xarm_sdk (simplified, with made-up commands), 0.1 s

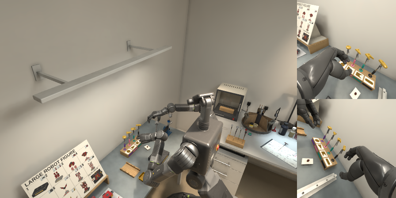R 520 -212 953, 29 24 -93, 71 60 37, 52, tips 15 13 124, 24 80 125, 6 80 125, -10 40 66, -22 39 59. L 477 13 958, 62 -40 -68, -62 -77 -11, 23, tips 15 -28 124, 23 -66 125, 6 -66 126, -10 -40 66, -21 -39 60. Base. Camera -230 941 1961, 50 -72 -48, -82 -57 0
right.set_servo_cartesian([519.8, -212.2, 952.5, 158.0, 0.1, 129.9])
right.set_gripper_position(461)
right.move_thumb(15.0, 12.9, 124.2)
right.move_index(24.2, 79.8, 125.3)
right.move_middle(5.8, 80.2, 125.1)
right.move_ring(-9.5, 39.8, 66.3)
right.move_little(-21.7, 39.4, 59.3)
left.set_servo_cartesian([477.5, 13.2, 957.6, -170.7, -46.5, -45.7])
left.set_gripper_position(206)
left.move_thumb(15.3, -27.5, 124.2)
left.move_index(23.5, -66.0, 125.0)
left.move_middle(6.4, -65.6, 125.6)
left.move_ring(-9.5, -40.1, 65.7)
left.move_little(-21.4, -39.2, 59.5)
base.move(0.0, 0.0, 0.0)

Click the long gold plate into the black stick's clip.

finish()
